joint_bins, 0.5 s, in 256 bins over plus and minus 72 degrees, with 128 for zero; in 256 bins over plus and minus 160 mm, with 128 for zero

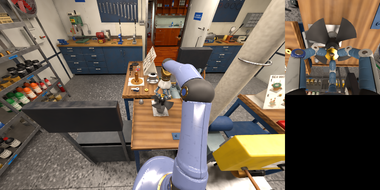R joints 12 32 16 73 -9 76 -148, 588 -21 181, 0 -1 -100, -88 47 0, 30, tips 0 -25 133, 20 11 133, -19 11 133. Torso joints 530. Base. Camera 25 149 682, 75 -2 -66, -3 -100 0

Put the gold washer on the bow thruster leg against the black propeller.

128 130 128 132 127 124 129 28 128 128 128 128 128 128 128 128 128 128 128 128 128
